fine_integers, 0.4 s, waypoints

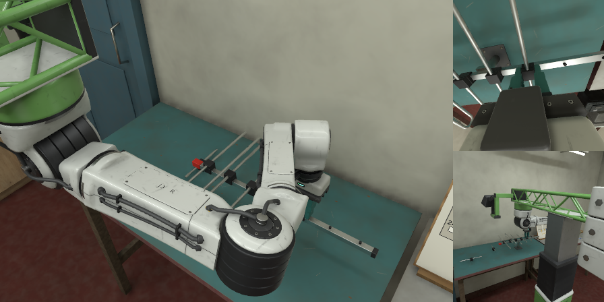R 700 -289 931, 0 1 -100, 0 -100 -1, 25. Base. Camera 124 -540 1656, 58 49 -65, 60 -80 -5
70021,-28893,93052,-31356,5,23,2530,0,0,0

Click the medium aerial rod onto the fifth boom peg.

70058,-28924,92100,-31363,7,7,0,1,2,-1
